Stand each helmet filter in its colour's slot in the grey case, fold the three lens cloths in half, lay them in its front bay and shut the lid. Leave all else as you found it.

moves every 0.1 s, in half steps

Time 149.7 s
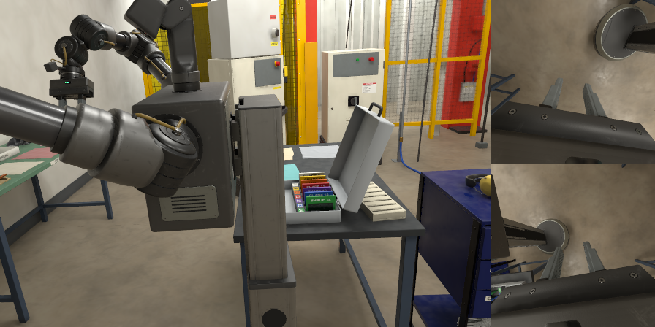C518 R371549515500591458400500499039e405500597 L353589409500600500600500501039e388500361

B506500490
B510500483
B514499477
B519499471
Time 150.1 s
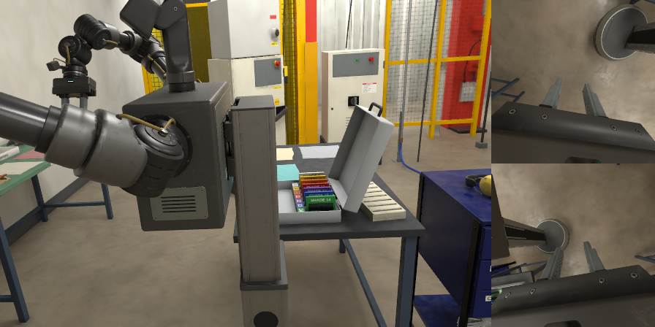C518 R369549521498591458400499505039e408499600 L345588416500600500600500495039e379500365

R498500504 B523499467
L500500503 B526499461
R501500502500502500500 B530498455
B533498450
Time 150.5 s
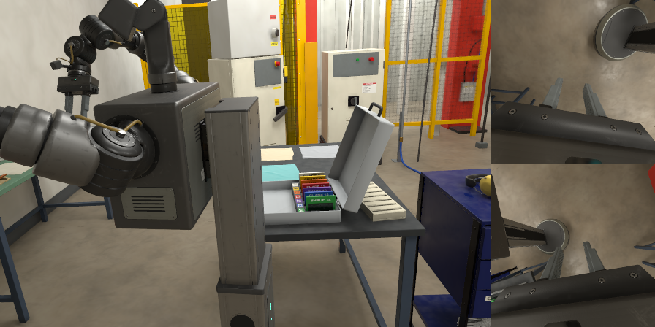C518 R365549535492591459402499518039e413500608 L328588434500600500598500483039e356500378

R498502504 B536498446
B540498441
B542497436
L500498503 B546497430
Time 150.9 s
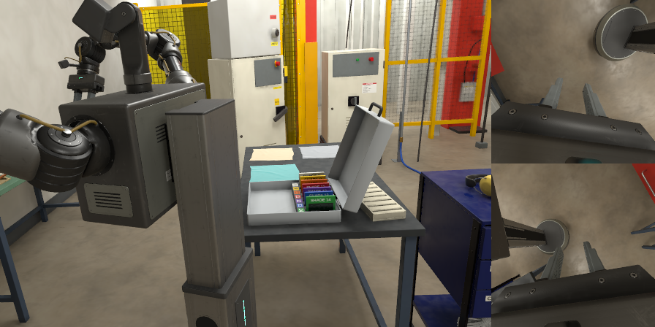C518 R362549556485591461407500536039e422500619 L306589463500600500594500465039e325500402

B548497428
B550496426
B551496421
B553496420
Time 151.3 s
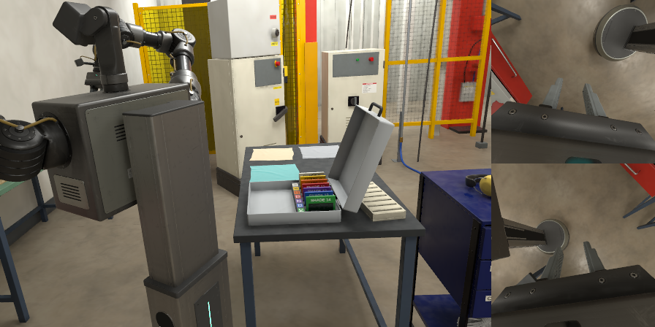C518 R363549582476591465417500556039e436500629 L288588505500600500583500444039e293500440

B555495418
B555495416
B556495416
B556495417
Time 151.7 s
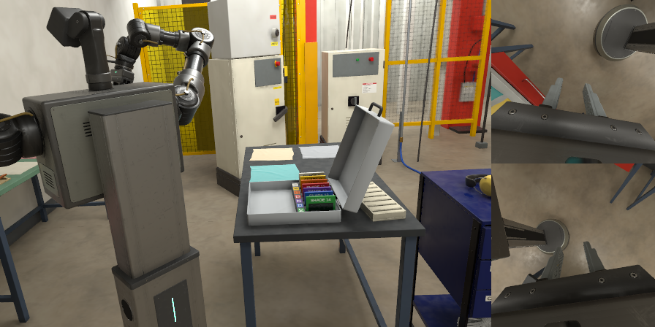C518 R371549610468591472434500575039e454500637 L279588554500600500566500425039e269500490

B557495415
B556495416
B556495416
B555495417
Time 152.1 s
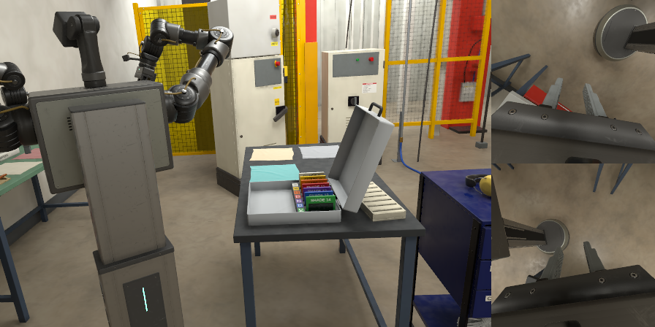C518 R387549635462591481456500590039e474500640 L284588605500600500545500411039e257500545

B554495419
B552495422
B551495424
B549496428
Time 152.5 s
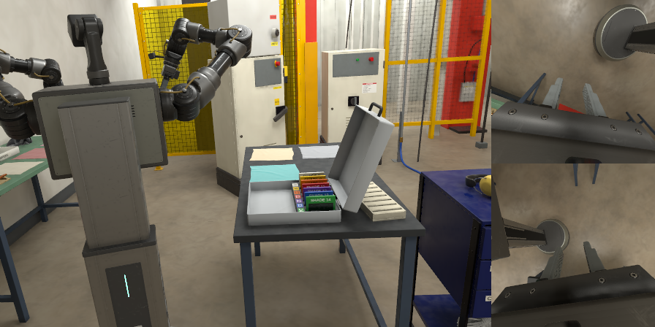C518 R407549654459591491479500598039e493500638 L300588650500600500522500402039e259500599

B546496433
B543497437
B541497441
B538497446
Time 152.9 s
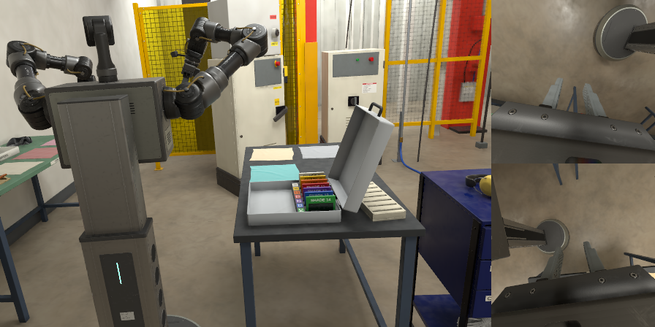C518 R427549666458591500499500600039e508500633 L321588683500600500502500400039e272500643

B535498450
L500500497 B531498458
B528498462
R497498497 B524499468
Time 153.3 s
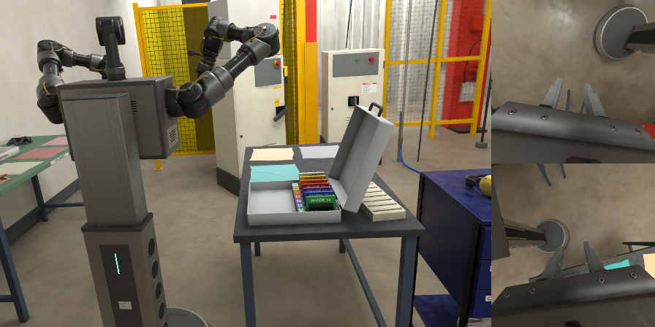C518 R443549672458591506513500599039e519500627 L340589704500600500488500401039e286500673

L497498497 B521499474
B517499478
B513499483
B509499489
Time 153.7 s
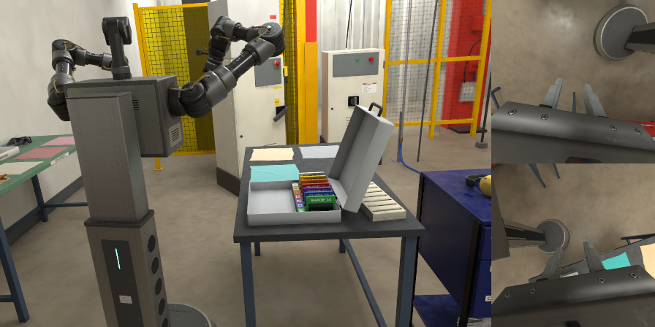C518 R450549675458591508519500598039e523500624 L349589713500600500481500402039e295500687

R497498497 L497498497 B505499493
hold
hold
hold
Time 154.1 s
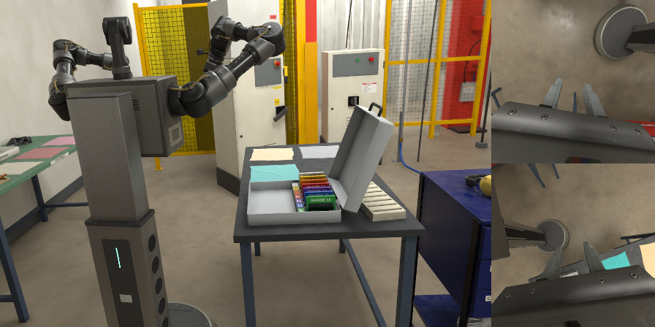C518 R450549675459591509520500598039e524500625 L349588714500600500481500402039e296500689

R500500500
hold
hold
hold
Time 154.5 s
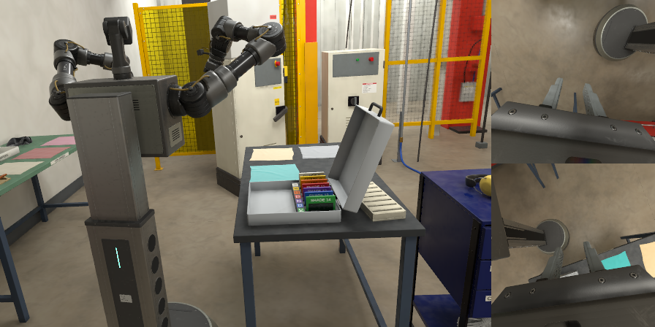C518 R451549675459591509520500598039e524500624 L350588714500600500481500402039e296500689

hold
B500500500
B504500499
B512500498
